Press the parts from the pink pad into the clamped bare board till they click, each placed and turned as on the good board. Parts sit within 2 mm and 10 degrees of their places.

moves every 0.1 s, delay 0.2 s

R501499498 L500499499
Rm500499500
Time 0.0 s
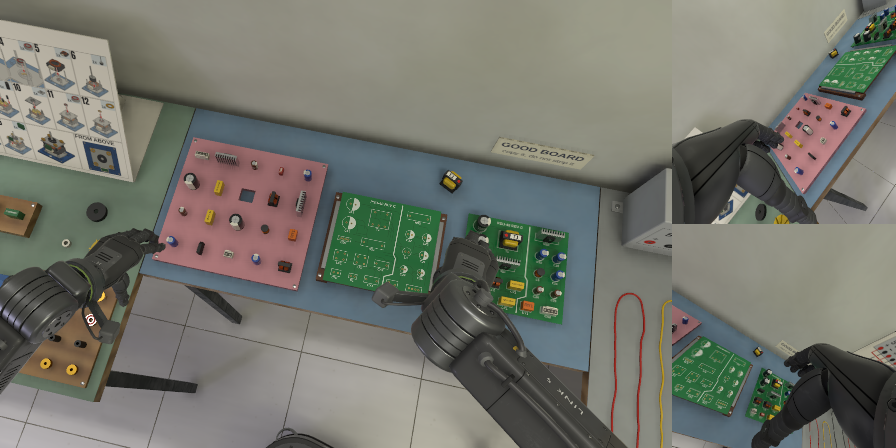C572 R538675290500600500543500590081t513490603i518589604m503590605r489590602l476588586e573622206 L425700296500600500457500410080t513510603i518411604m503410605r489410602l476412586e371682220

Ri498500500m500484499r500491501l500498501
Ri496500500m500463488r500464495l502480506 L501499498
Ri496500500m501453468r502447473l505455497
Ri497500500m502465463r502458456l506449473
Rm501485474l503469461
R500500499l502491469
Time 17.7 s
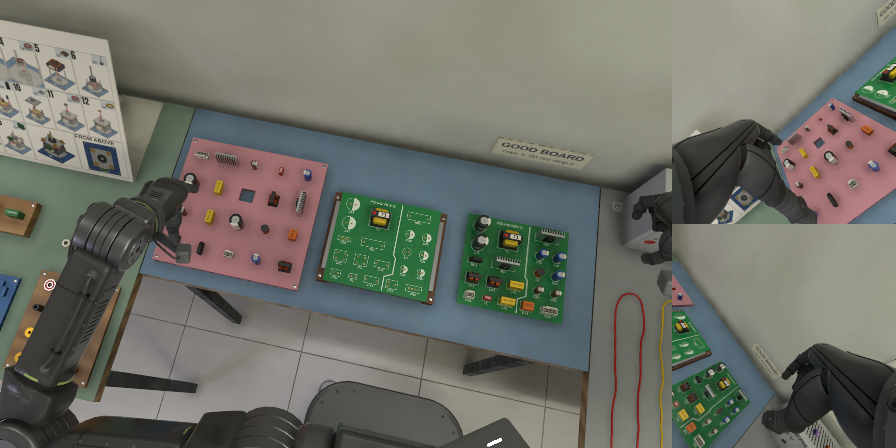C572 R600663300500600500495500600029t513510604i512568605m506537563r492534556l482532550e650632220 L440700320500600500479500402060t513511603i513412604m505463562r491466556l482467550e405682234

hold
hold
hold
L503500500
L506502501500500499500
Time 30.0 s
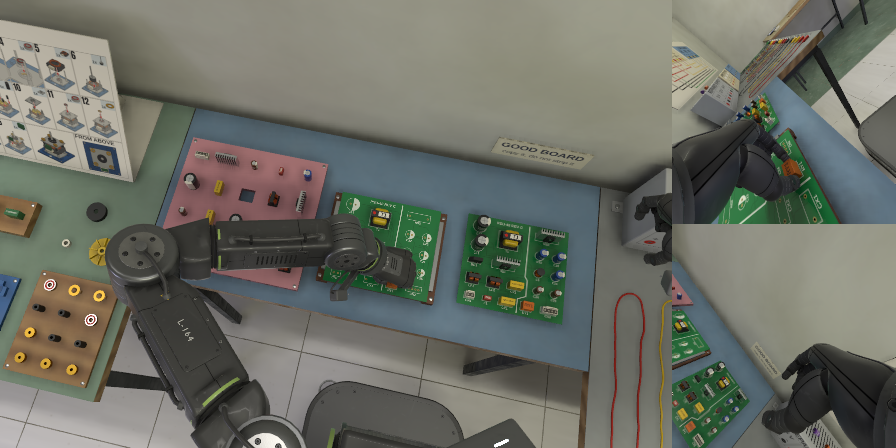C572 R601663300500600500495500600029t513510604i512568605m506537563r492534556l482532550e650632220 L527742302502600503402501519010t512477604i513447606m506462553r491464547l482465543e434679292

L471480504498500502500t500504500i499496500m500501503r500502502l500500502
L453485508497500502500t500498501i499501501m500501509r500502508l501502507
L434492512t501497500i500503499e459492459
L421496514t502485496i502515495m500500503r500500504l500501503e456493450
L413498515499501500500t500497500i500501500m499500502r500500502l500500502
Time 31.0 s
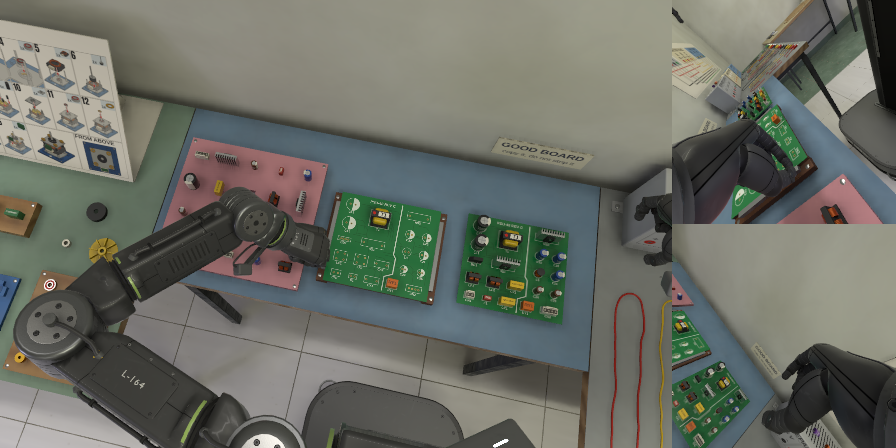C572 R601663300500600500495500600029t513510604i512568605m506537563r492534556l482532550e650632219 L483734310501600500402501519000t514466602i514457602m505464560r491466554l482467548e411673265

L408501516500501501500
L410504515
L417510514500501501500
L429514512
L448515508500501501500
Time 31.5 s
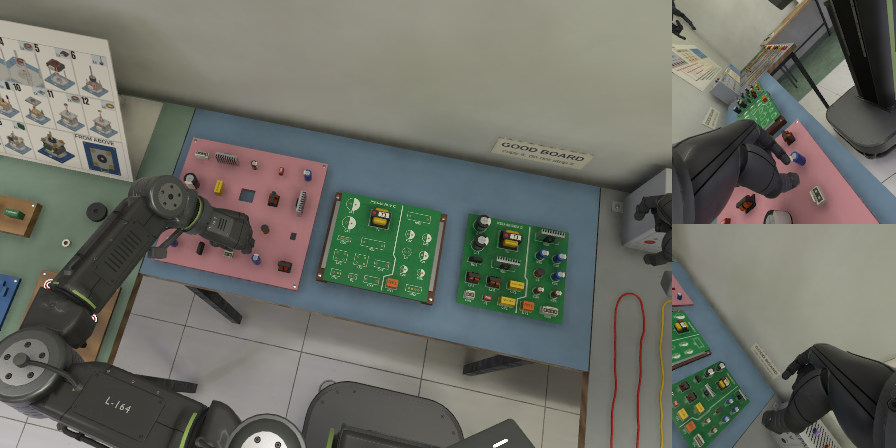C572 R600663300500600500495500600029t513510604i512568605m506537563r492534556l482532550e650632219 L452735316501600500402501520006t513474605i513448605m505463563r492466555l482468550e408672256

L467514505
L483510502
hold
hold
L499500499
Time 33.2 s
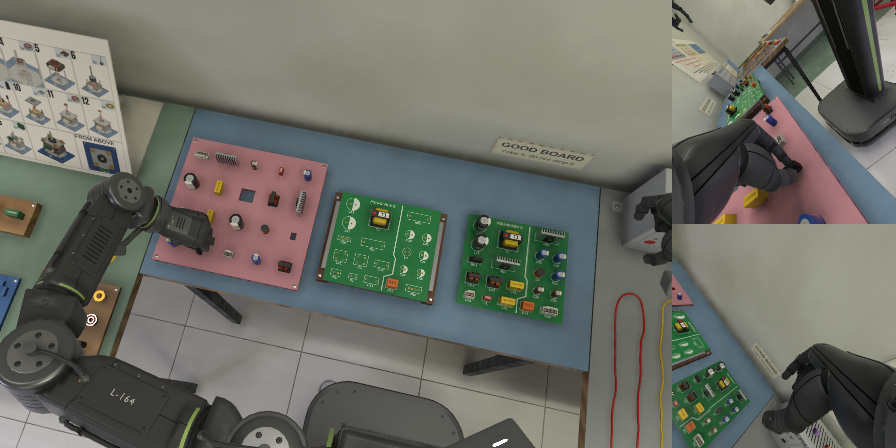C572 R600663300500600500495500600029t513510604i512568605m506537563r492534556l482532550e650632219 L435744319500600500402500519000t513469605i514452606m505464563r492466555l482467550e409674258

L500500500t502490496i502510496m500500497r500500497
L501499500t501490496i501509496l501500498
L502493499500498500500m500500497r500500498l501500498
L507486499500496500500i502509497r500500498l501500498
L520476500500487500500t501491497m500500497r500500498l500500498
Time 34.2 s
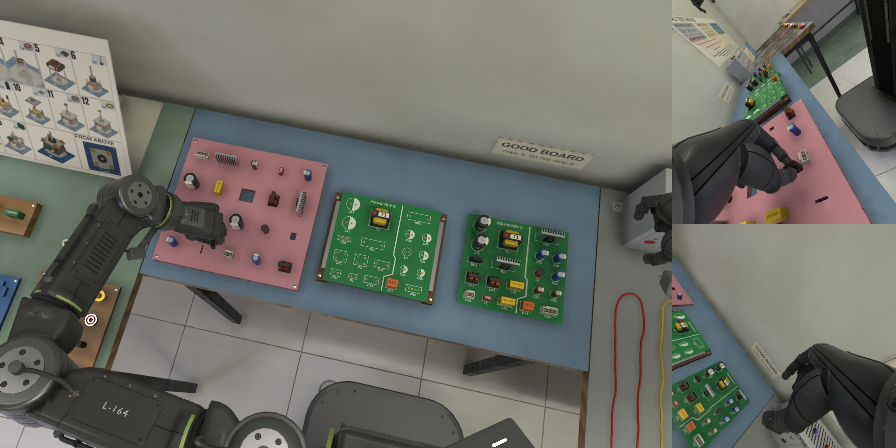C572 R600663300500600500495500600029t513510604i512568605m506537563r492534556l482532550e650632219 L446735320499600499400499494000t513468604i514453605m505463557r492467550l482467545e407672254

L585489504502447498500m500500498r500499499l500499499
L584494504502448497500
L584500504503449498500e519510552
L585507505503447498500m500499499r500499499l500499499e535513573
L579514506505450498500
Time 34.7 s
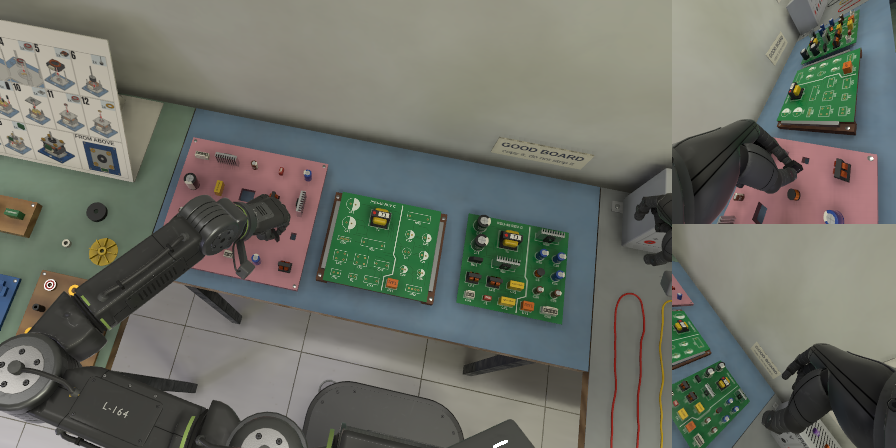C572 R600663300500600500495500600029t513510604i512568605m506537563r492534556l482532550e650632220 L479731322497600497431495428000t513467604i514453605m505463554r492466548l482466543e409672258

L568519506505457498500
L549520505505468498500
L531519502t502491497i501510496r499499499
L515514500502490499500
L506509499
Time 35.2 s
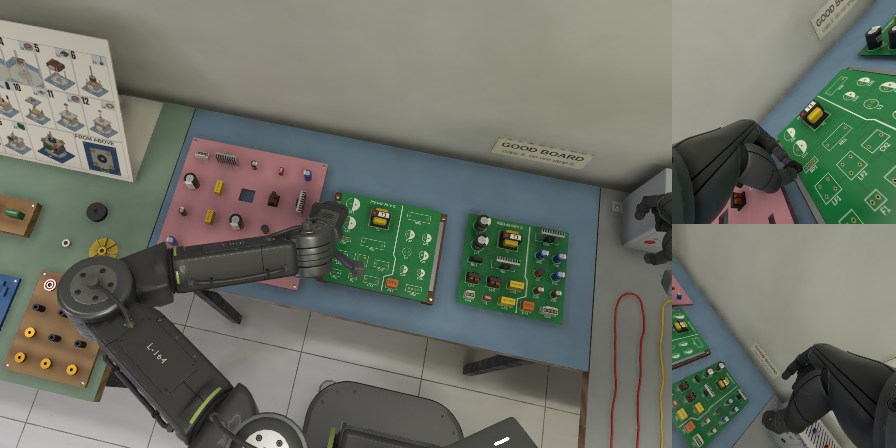C572 R601663300500600500495500600029t513510604i512568605m506537563r492534556l482532550e650632219 L503737324499600499476499403000t513467604i514453605m505462553r492465547l482465543e424679283

L502504499
hold
hold
hold
L500500499504496499500
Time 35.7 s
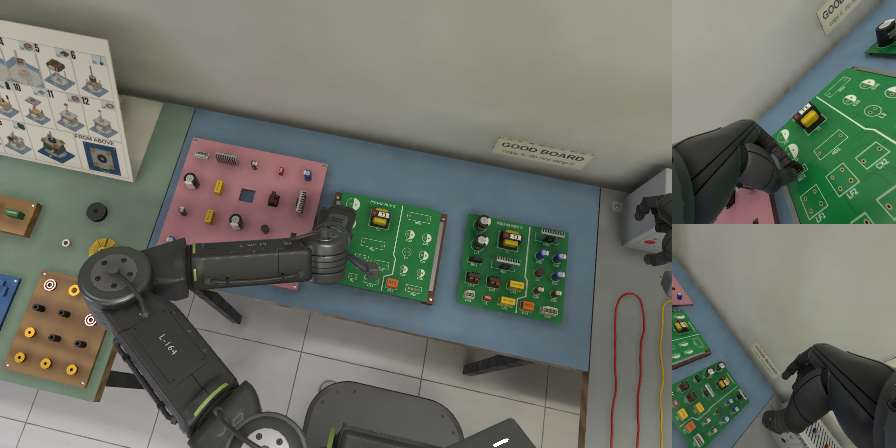C572 R601663300500600500495500600029t513510604i512568605m506537563r492534556l482532550e650632219 L504740324500600500479500402000t513468604i514453605m505462553r491464547l482465543e426681285

L500500498508492498500
L501501498508492498500
L501501498
L500502499
L500503499
L500504499
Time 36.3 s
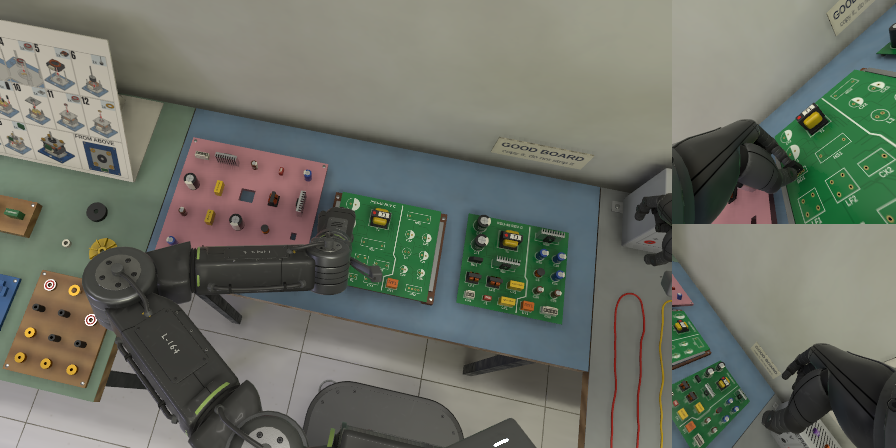C572 R601663300500600500495500600029t513510604i512568605m506537563r492534556l482532550e650632219 L505740324501600507486507401000t513468604i514453605m505462553r491464547l482465543e427683285

L500504499
hold
hold
hold
L500503499t502488496i501512495r500500501
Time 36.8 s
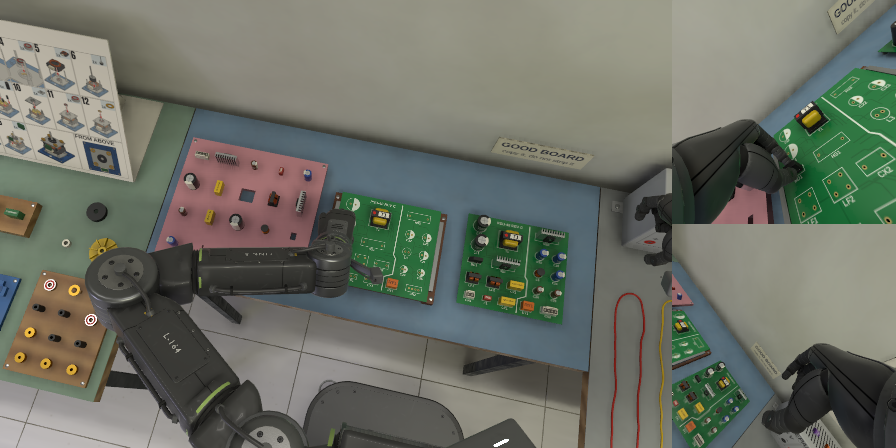C572 R601663300500600500495500600029t513510604i512568605m506537563r492534556l482532550e650632219 L505741324502600507487507401000t513468604i514454605m505462553r491464547l482465543e427683285

L500506499t503481492i503519491l500500501
L500509499t504476489i505523488
L499511499
Lr500499499l501500500
hold
Lt503477489
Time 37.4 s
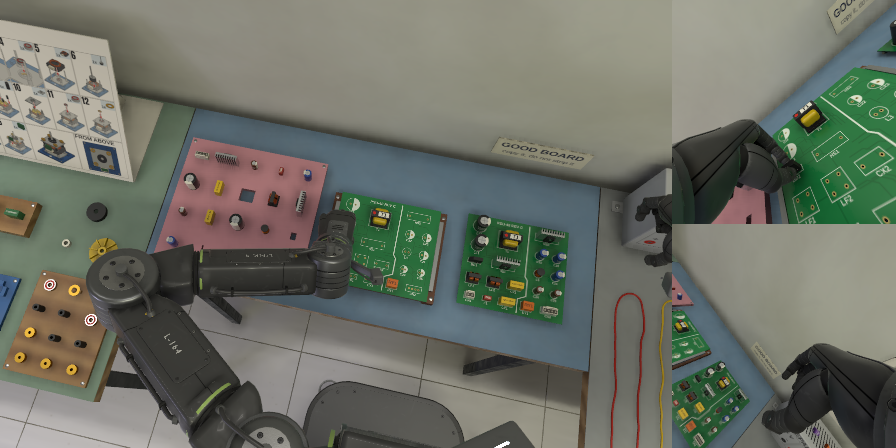C572 R601663300500600500495500600029t513510604i512568605m506537563r492534556l482532550e650632219 L505742324502600508487508401000t513467604i514454605m505462553r491464548l481465543e427684285

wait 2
L499503500t501488496i502512495
L499498500t501500500i500501500
L499493500t500501500i500499500e499493501
L499487500499500500500i500501500
L495479502498500500500i500500499
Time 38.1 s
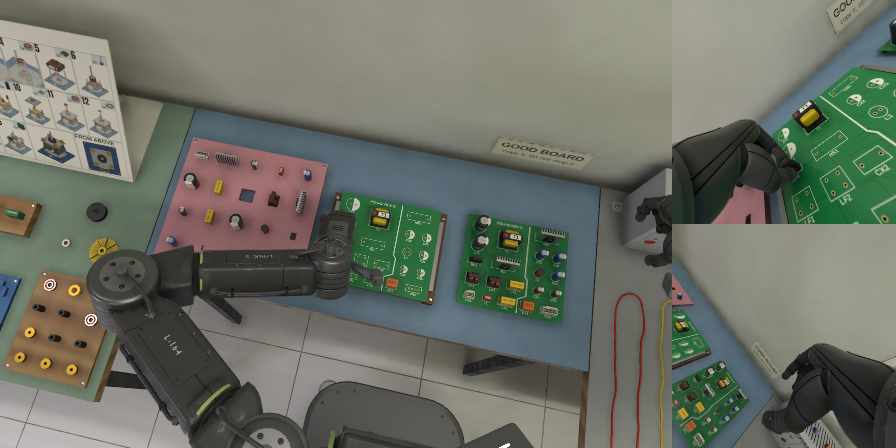C572 R601663300500600500495500600029t513510604i512568605m506537563r492534556l482532550e650632220 L505742324502600508487508401000t512467604i514453605m505462553r491464547l482465543e427684285

L489472505496501501500t500500499i500499500
L474473514495501501500t500506500i499492500m500500502r500500501l500500501
L458478524494503502500t500514500i499486500m500499503r500502505l501502503
L442486534495504501500t500512501i499488500m500500504r500501503l500501503
L431492540497504501500m500503505r500502505l500502504
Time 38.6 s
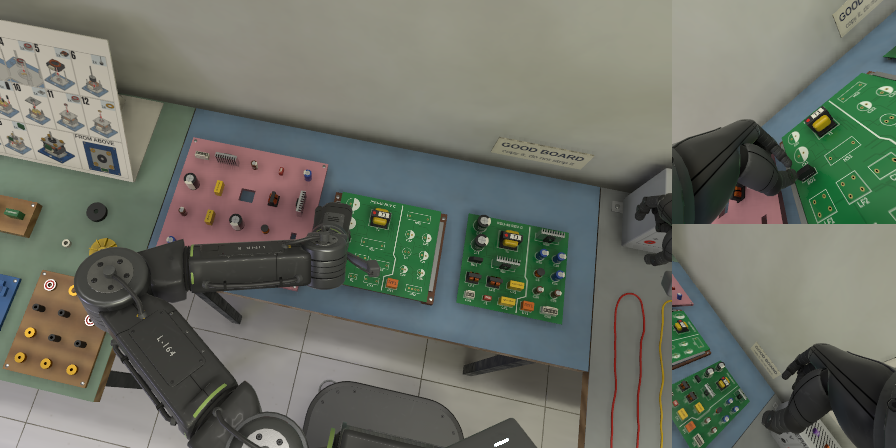C572 R601663300500600500495500600029t513510604i512568605m506537563r492534556l482532550e650632219 L502735326501600504486504401001t512470604i513451605m505462553r491464547l482465543e425679284

L428499540499504500500t500503500m500502504r500501504l500501503
L432505537500504500500m500500504r500501504l500501503
L447512528501503500500m500499503r500500502
L464517519501502500500m500500502
L480518510l501500501
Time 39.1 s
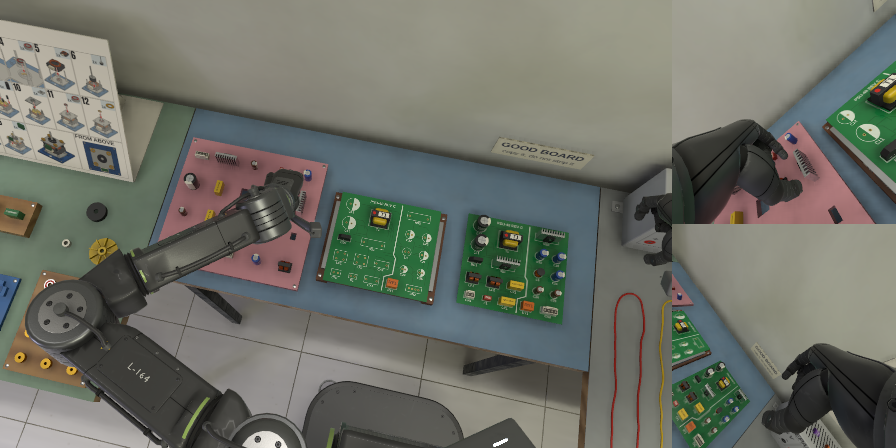C572 R600663300500600500495500600029t513510604i512568605m506537563r492534556l482532550e650632219 L476733341500600499480499402018t512482604i512439605m505464561r491466555l482467549e414675269

L490515505
L496510501
hold
hold
hold
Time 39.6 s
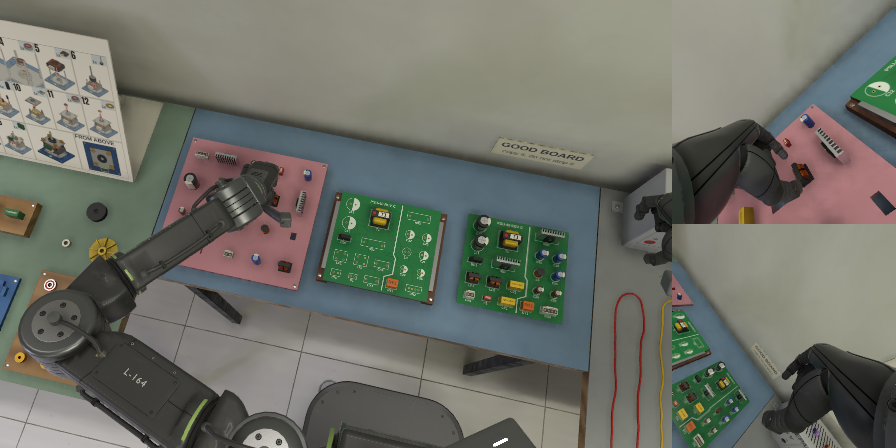C572 R600663300500600500495500600029t513510604i512568605m506537563r492534556l482532550e650632219 L469739345500600500479500402018t512482604i512439605m505464562r491466555l482467550e414675269

hold
L501504499
L501508499
L501511499
L501510499t500498500i500502500
L501508499t500496500i500504500
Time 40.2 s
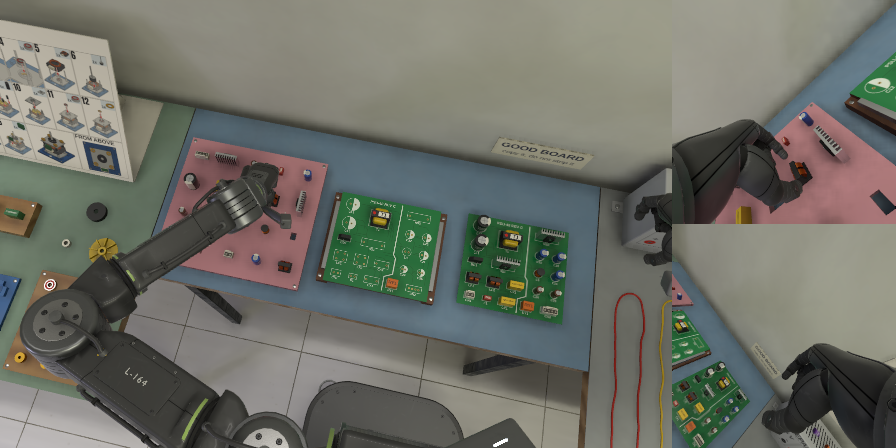C572 R601663300500600500495500600029t513510604i512568605m506537563r492534556l482532550e650632219 L469741345500600500479500402018t512482604i512439605m505464562r491466555l482467550e414676269

Li500504500
L500502499t500496500i500504500
Lt500497500i500504500
Lt500497500i500504500
L500498499t500499500i500502500
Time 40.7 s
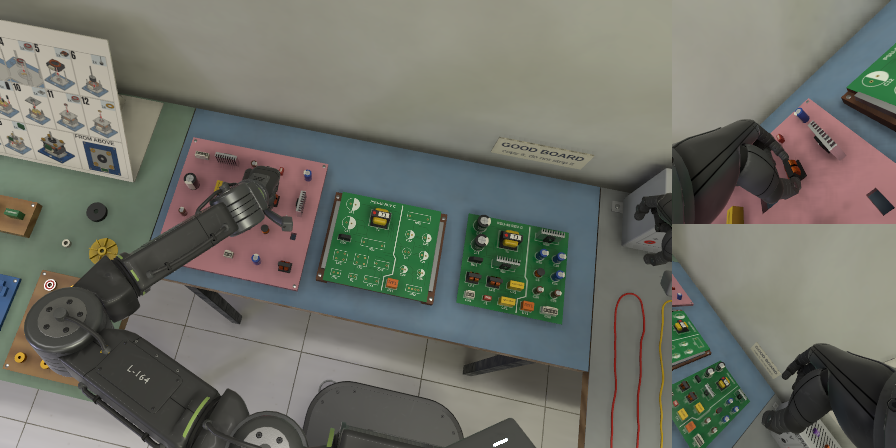C572 R600663300500600500495500600029t513510604i512568605m506537563r492534556l482532550e650632219 L469743345500600500479500402013t512478604i513442605m505464562r491466555l482467550e414677269

L500494499t501494499i501507498m500500499r500500499l500500499
L500487499t501489497i502512496m500500497r500500497l500500498
L500478499t501487496i502513496
L501470498t501486496i502513496m500500497l501500498
L503468496500504500500m500500497r500500498l501499498
L507471493500509500500r500500498
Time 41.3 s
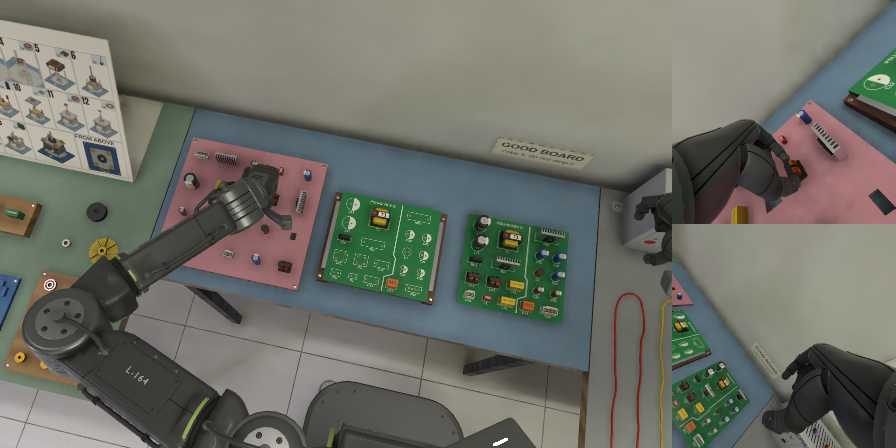C572 R600663300500600500495500600029t513510604i512568605m506537563r492534556l482532550e650632219 L469740345500600500479500402010t513477604i513445605m505464559r492466553l482467548e414676269

L515479487500520500500m500500497r500500498l500500498
L524488479500531500500
L532494473500542500500m500500498r500500498l500500498e498495498
L537497467500549500500
L540498465500554499500m500499498r500499498l500499498
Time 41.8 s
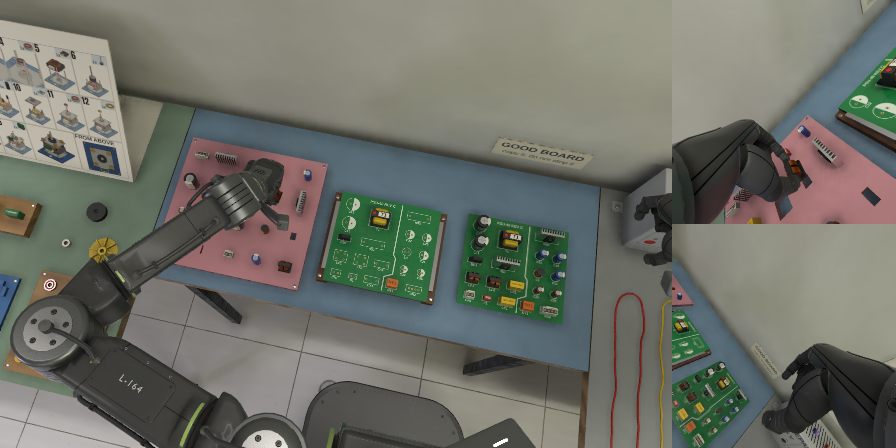C572 R600663300500600500495500600029t513510604i512568605m506537563r492534556l482532550e650632219 L474731341499600500459500409010t513477604i513445605m505464555r492466550l482467545e412674266

L541499464500556499500
L542499464500557499500
L542499463499556499500
L542499464499555499500m500499500r500499499l500499499e517504528
L539500465499553499500e521504531
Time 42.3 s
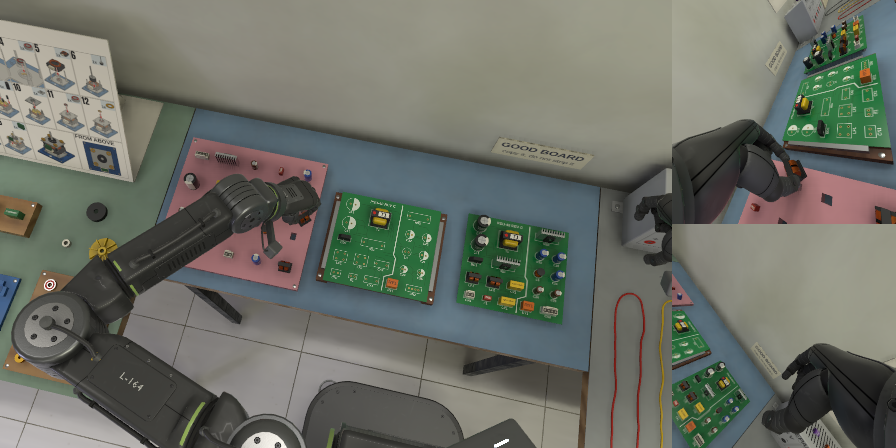C572 R600663300500600500495500600029t513510604i512568605m506537563r492534556l482532550e650632219 L487731329499600500414499450010t512477604i513445605m506463553r492465548l482466543e413673269

L533503471499544499500e520505528
L525508478499534499500e517505523
L516514486499521499500
L508519492
L503519495500505500500
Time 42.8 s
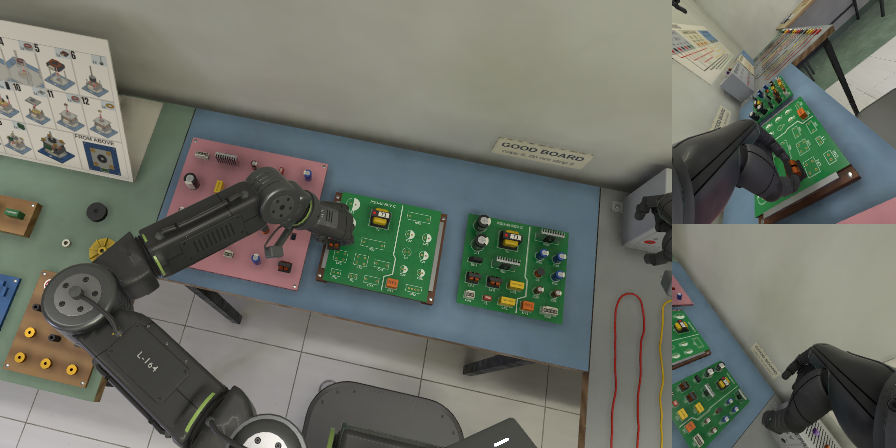C572 R601663300500600500495500600029t513510604i512568605m506537563r492534556l482532550e650632219 L501731318500600500401500511010t512477604i513445605m505462553r492464547l482465542e420675278

L501517497
L500511498
L500506499
hold
hold
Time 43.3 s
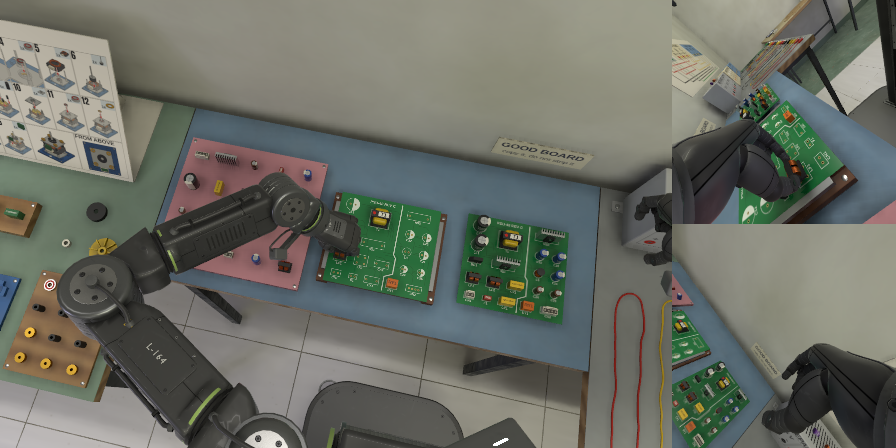C572 R601663300500600500495500600029t513510604i512568605m506537563r492534556l482532550e650632219 L503738316500600500402500521010t512477604i513445605m505462553r492464547l482465542e422678281

hold
L501500499500499501500
L501501499500498502500
L501502499
L501503499
L500504499
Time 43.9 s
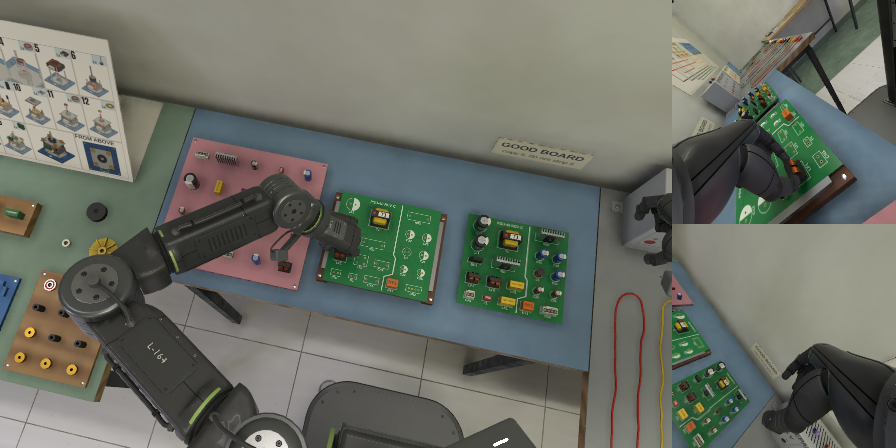C572 R601663300500600500495500600029t513510604i512568605m506537563r492534556l482532550e650632219 L503739316499600500402499520010t512477604i513445605m505462553r492464547l482465542e422678281

L500504499
hold
hold
hold
L500502500t503477492i503520493l500500501
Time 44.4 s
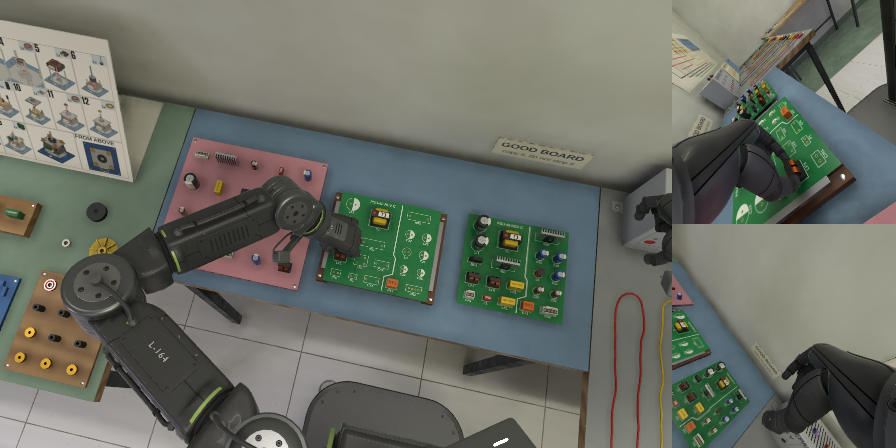C572 R601663300500600500495500600029t513510604i512568605m506537563r492534556l482532550e650632219 L503740316498600500402498519010t512477604i513445605m505462553r492464547l482465542e423678281

L500503500t505468485i506530486
L500506499t505467484i506530485
L500508499i506531484
L500510499
L500512499l500500499
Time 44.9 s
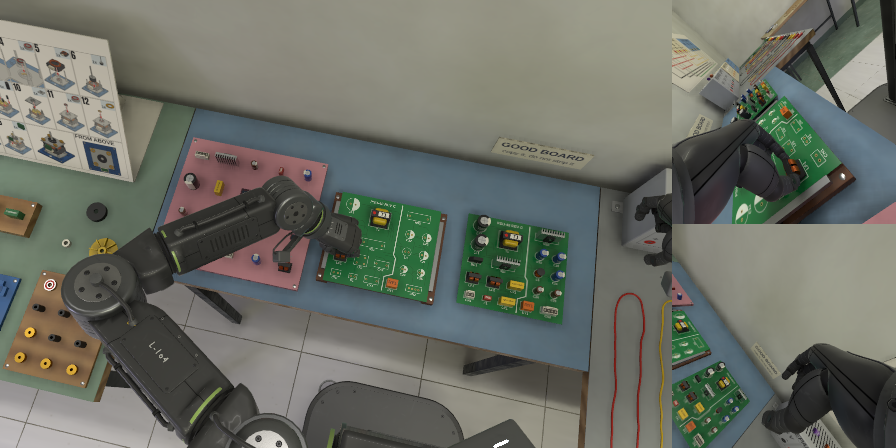C572 R601663300500600500495500600029t513510604i512568605m506537563r492534556l482532550e650632219 L503740316498600500402498519009t513475604i513446605m506462553r492464547l481465543e423678282

hold
L500510499
hold
hold
Li505530485
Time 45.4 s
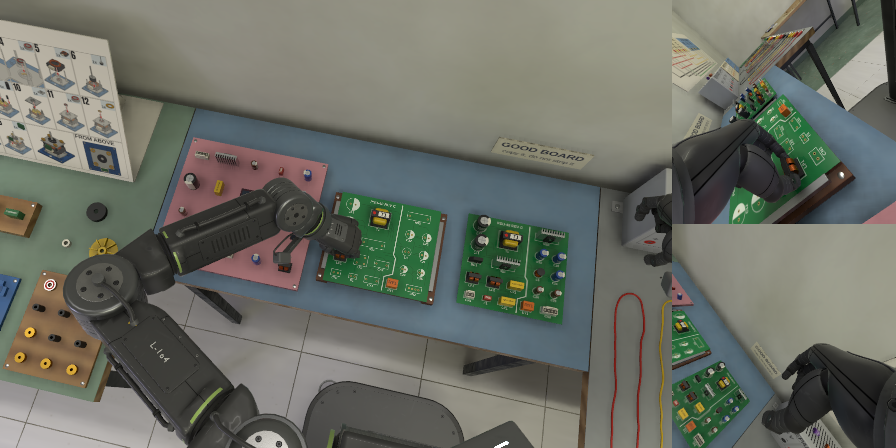C572 R601663300500600500495500600029t513510604i512568605m506537563r492534556l482532550e650632220 L503742316498600500402498519009t513476604i513446604m506462553r492464547l481465542e423679282

hold
Lt503474490i504523491
L500502498t501491498i501508498
L500498498t500501500i501500500
L500493499t500501500i501499500
L499488499t500501500i500498500
L498481499t500501500i500498500
L496476499500500499500t500502500i500497500
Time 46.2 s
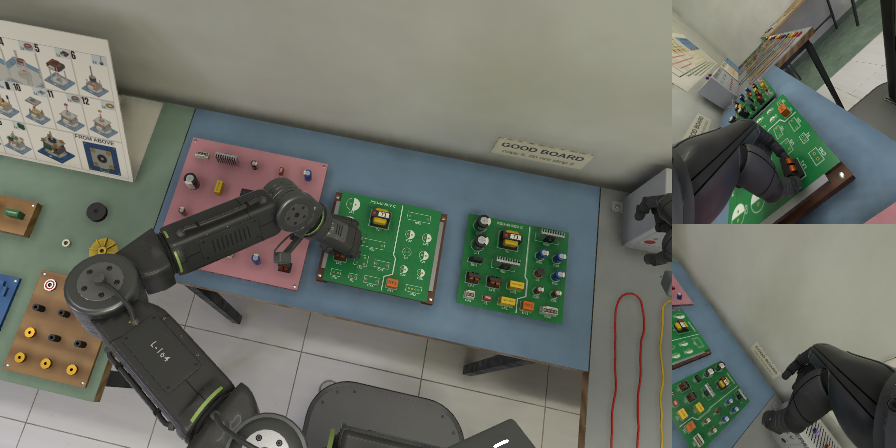C572 R601663300500600500495500600029t513510604i512568605m506537563r492534556l482532550e650632220 L503742316498600500402498519013t513479604i513445605m506462553r492464547l481465542e423679282

L487477503
L474482508500501498500t499499500i499500500m500502510r500502508l501502508
L455489515t500493499i500505499m500502509l501502507
L440495521500501499500t500498500i500500501r500501507l501501506e484493479
L429502524500501500500t500494499i500505499r500500502
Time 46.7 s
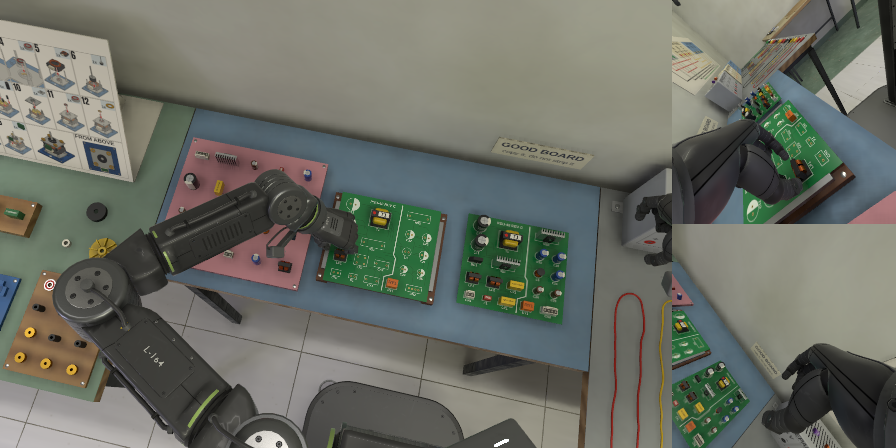C572 R601663300500600500495500600029t513510604i512568605m506537563r492534556l482532550e650632219 L499734317499600500402499520014t513480604i513442605m506464558r492466551l482467546e420676278

L426508525500502500500t501484495i502515495m500499498r500499498l500500499
L432514523t500502501i500499501m500499501r500500501l500500501
L444518519i499494502r500500501l500500501
L462518512l500500501
L477516506
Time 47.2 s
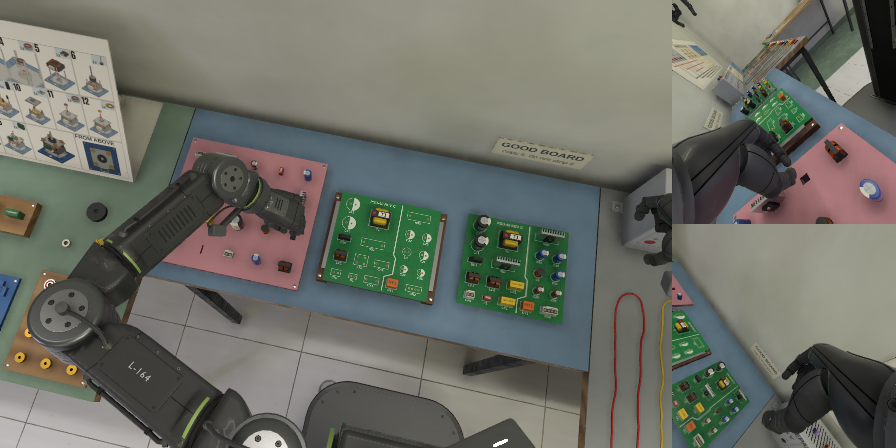C572 R600663300500600500495500600029t513510604i512568605m506537563r492534556l482532550e650632219 L476735325501600500402501521000t513468602i514452603m506463561r492466554l482467549e416675272

L490510502
hold
L499502500
hold
hold
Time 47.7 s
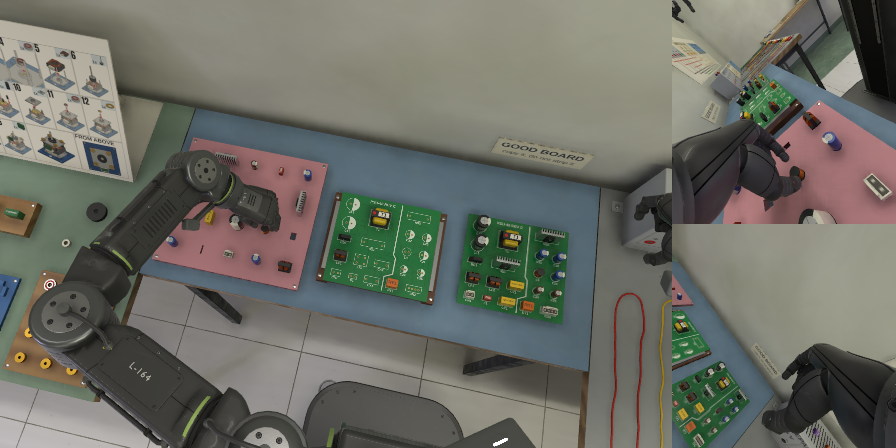C572 R600663300500600500495500600029t513510604i512568605m506537563r492534556l482532550e650632219 L466741329500600500402500522012t513478605i513443605m506463563r492466556l482467550e416677272

hold
L501504500
L501508500
L501510500
L500510500t500495500i500503500
L500507499t499493500i500505500
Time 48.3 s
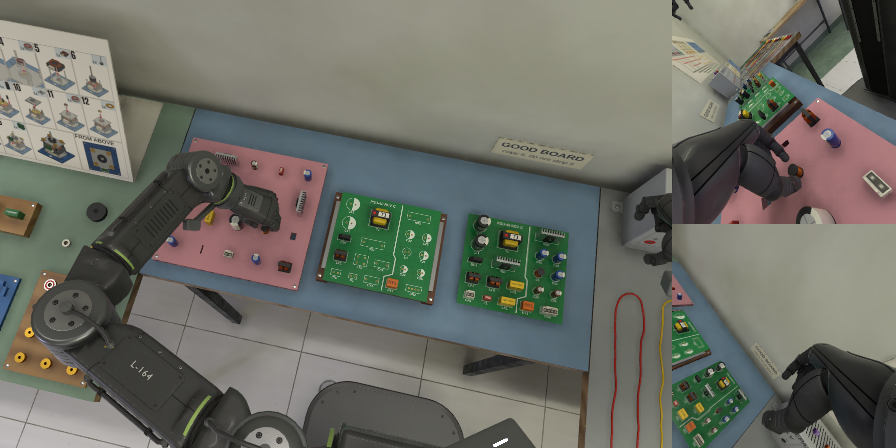C572 R600663300500600500495500600029t513510604i512568605m506537563r492534556l482532550e650632219 L466743329500600500402500522012t513478605i513443605m506463563r492466556l482467550e416677272

L500505499i500505500
Lt500494500i501505500
Lt500497500i500501500
Lt501494498i501505498m500501499r500500499l500500499
L500499499t501490496i501510496m500500497r500500498l500500498
L502494499t502487495i502513496r500500497l501500498
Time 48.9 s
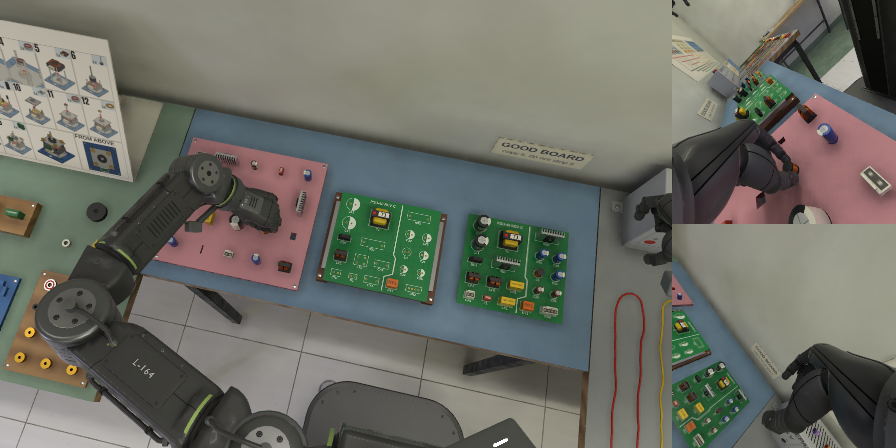C572 R600663300500600500495500600029t513510604i512568605m506537563r492534556l482532550e650632219 L466745329500600500402500522004t512472605i513447606m506463563r492466556l482467550e416678273

L506487498m500500497l501500498
L519477496i502512496m500500497r500500498l501500498
L534470493r500500498l500500498
L554465490m500500497r500500498l500500498e507492512
L570466488e513492520
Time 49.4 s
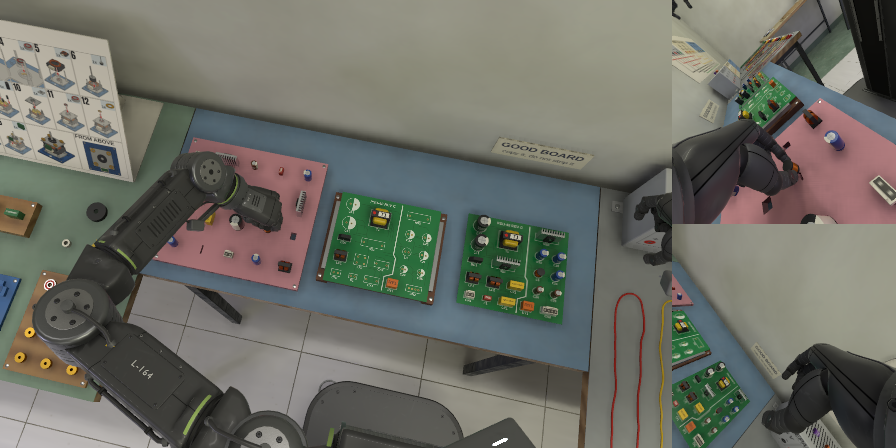C572 R600663300500600500495500600029t513510604i512568605m506537563r492534556l482532550e650632219 L468741329500600500402500522002t513471604i513449605m506463558r492466552l483467547e416677272

L582472486t501488496m500500498r500500498l500500498e520495528
L587481484m500500498r500500498e527498534
L589490484e534500539
L590497483m500500498r499499498l500499499e541502542
L589506484e547504543
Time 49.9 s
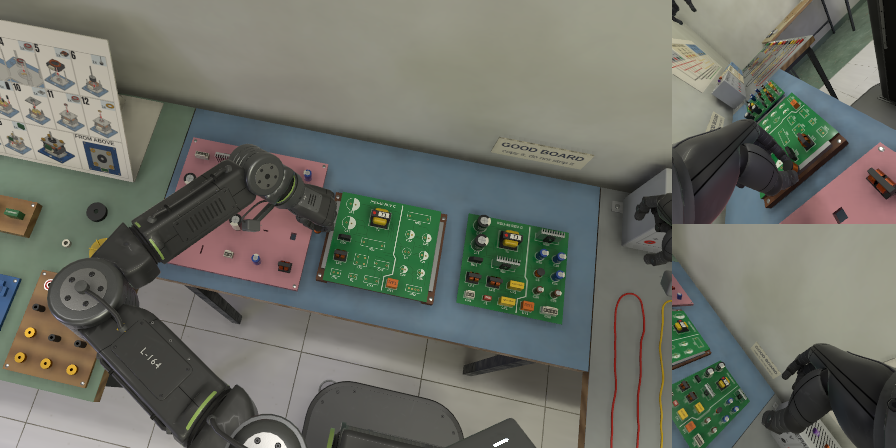C572 R601663300500600500495500600029t513510604i512568605m506537563r492534556l482532550e650632219 L495731325499600500402499522002t513471604i513449605m506463555r492466549l482467545e421675280

L586514484
L574521486
L558524488501499499500
L538523492m500499499r500499499l500499499
L521519495
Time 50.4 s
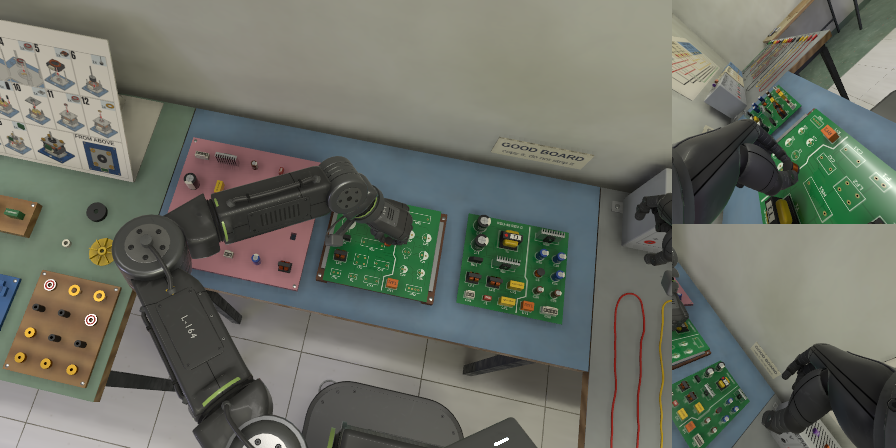C572 R601663300500600500495500600029t513510604i512568605m506537563r492534556l482532550e650632219 L527734319499600499402499522002t513471604i513449605m506463553r491466548l482466544e438677295

L509513497
hold
hold
hold
hold
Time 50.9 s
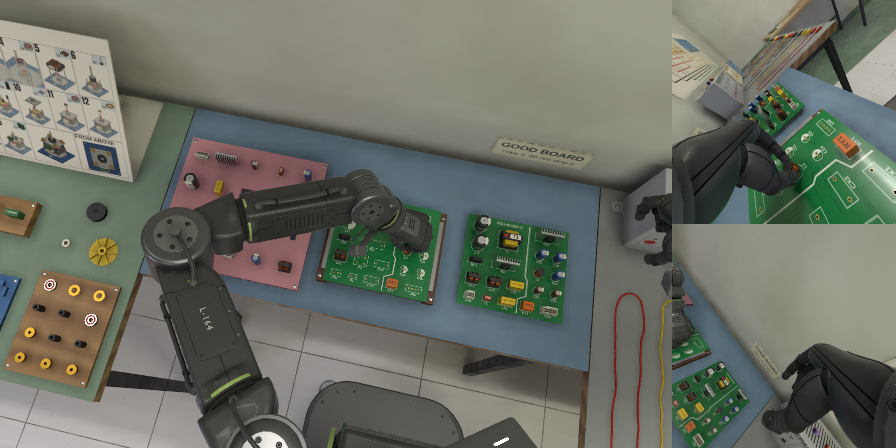C572 R601663300500600500495500600029t513510604i512568605m506537563r492534556l482532550e650632219 L535740318500600500402500521003t513471604i513449605m506462552r491465547l482465543e445680299

hold
L499500499500500498500
L499501500499500496500
L499502500
L499503500
L499503499
L499504499
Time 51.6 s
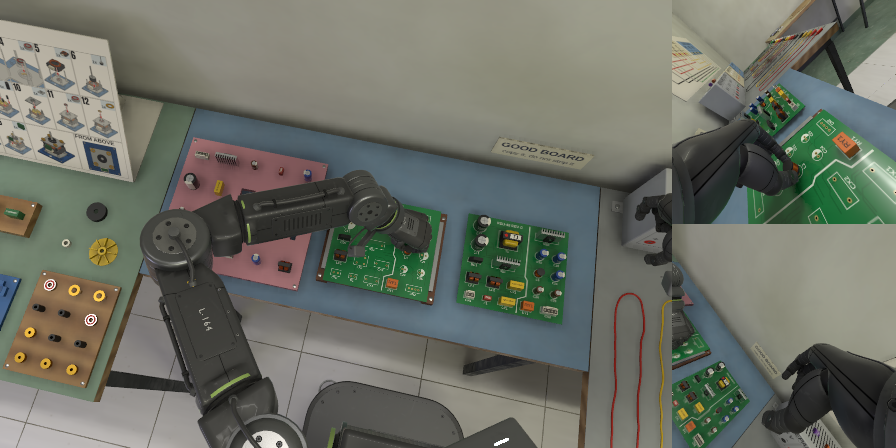C572 R601663300500600500495500600029t513510604i512568605m506537563r492534556l482532550e650632219 L535741318503600499402503521003t513471604i513449605m506462552r491465547l482465543e444682298

hold
hold
hold
L500502499t502482493i503518493m500500501r500499500
L500503499t502477490i504523490
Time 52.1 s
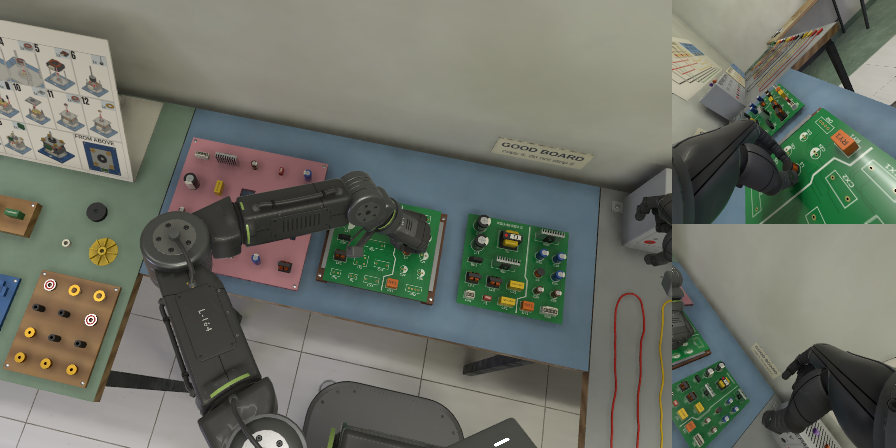C572 R601663300500600500495500600029t513510604i512568605m506537563r492534556l482532550e650632219 L535742318503600499402503521003t513471604i513449605m506462552r491465547l482465543e444682298

L500505499i505523489
L500507499t503476489
L499508499i504523489
L499510499
hold
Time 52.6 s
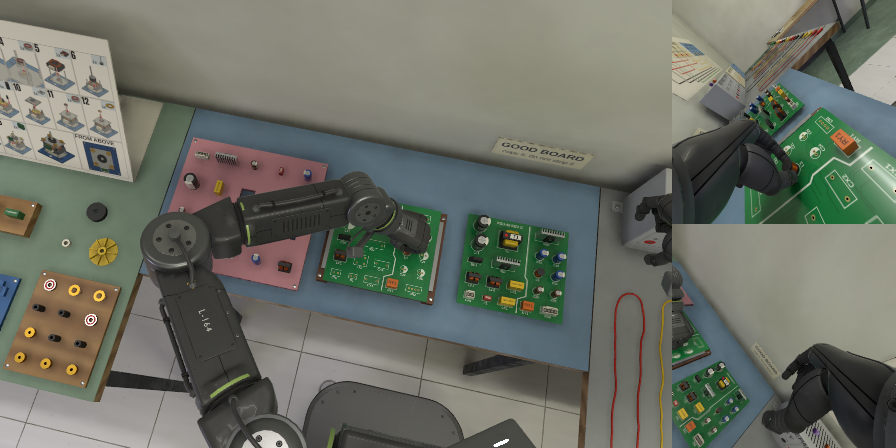C572 R601663300500600500495500600029t513510604i512568605m506537563r492534556l482532550e650632219 L535742318504600499402504521002t512470604i513450605m506462553r491464547l482465543e444682298

hold
hold
L500503499t502482493i502518493
L500498499t501494498i501506498
L500493499t500501500i501500500
L499489499i501499500
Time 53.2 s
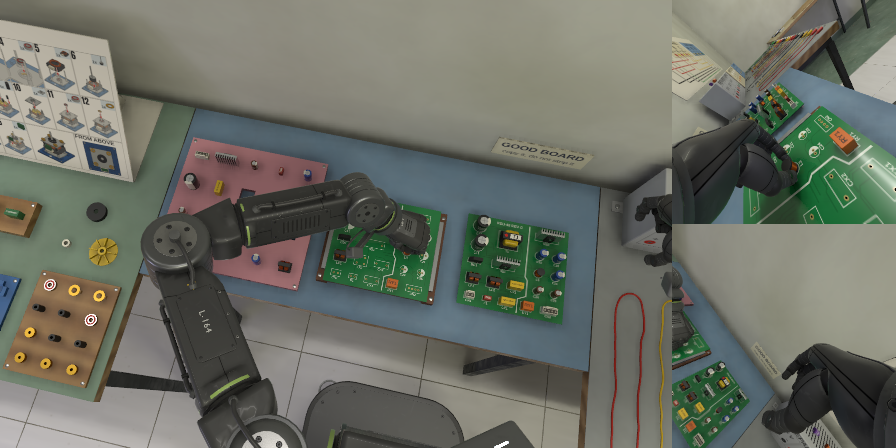C572 R601663300500600500495500600029t513510604i512568605m506537563r492534556l482532550e650632220 L535743318504600499402504521002t512470604i513450605m506462553r491464547l482465543e444683298

L497481500500500501500t500501500i500498500e499489501
L493474501501500502500t500501500i500498500e496484500
L482472506501500503500t500503500i500498500e491483497
L469475513i499499500m500501503r500500501l500500501e482485491
L453482521500500502500i499500500m500501506r500502505l501502504
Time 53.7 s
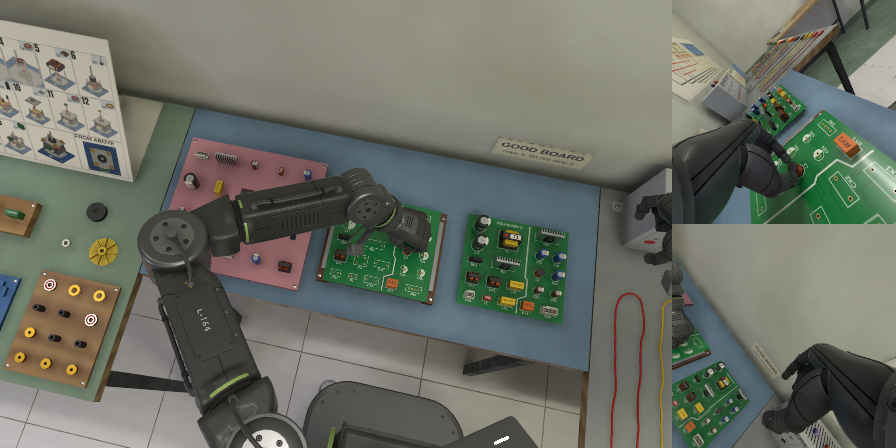C572 R601663300500600500495500600029t513510604i512568605m506537563r492534556l482532550e650632219 L534739318503600499402503521006t512473604i514447605m506462553r491464547l482465543e444680298

L439489527m499501506r500501504l500501503
L430495531t501501500m499501505r500502504l501502503
L425498532r500502503l501502503
L424501533m500500502e477498481
L425504533r500500502
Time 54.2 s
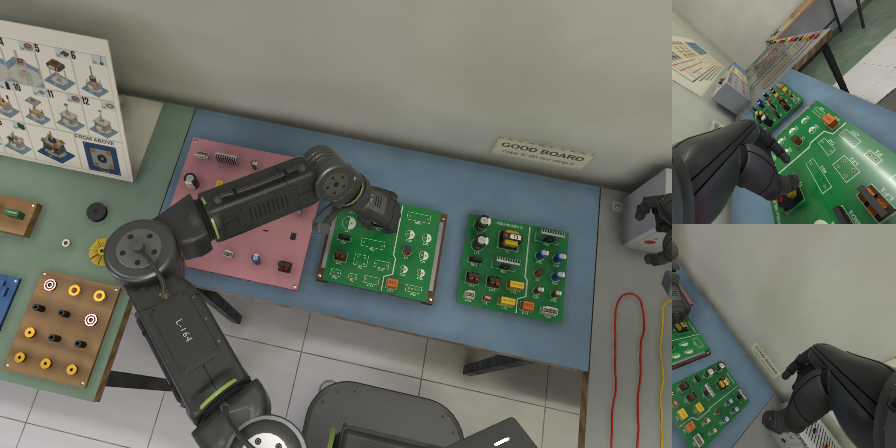C572 R601663300500600500495500600029t513510604i512568605m506537563r492534556l482532550e650632219 L514732327500600500402500521008t512476604i513446605m505464560r492466552l482467547e432677291

L431508530l500499501
L441512526m500500501
L457513518r500499501
L472512511l500500501
L486508505l500500501
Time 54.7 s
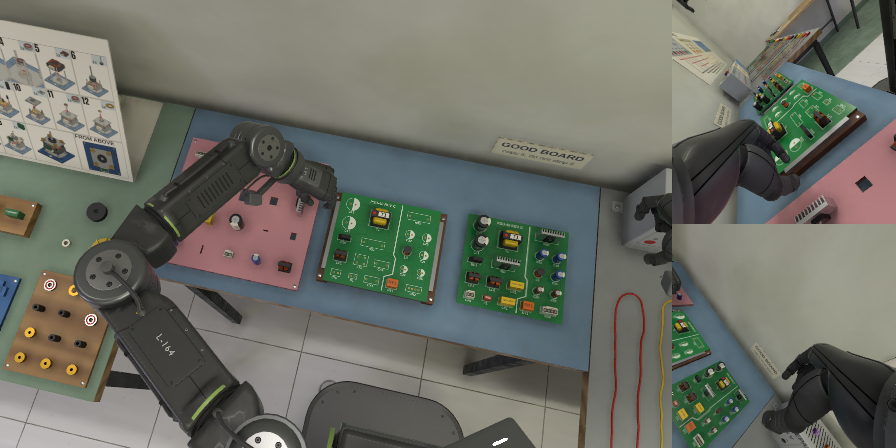C572 R601663300500600500495500600029t513510604i512568605m506537563r492534556l482532550e650632219 L490734338501600500402501521009t513476604i513446605m505464562r492467554l482468549e427677286

L494504502
hold
hold
hold
L500504499
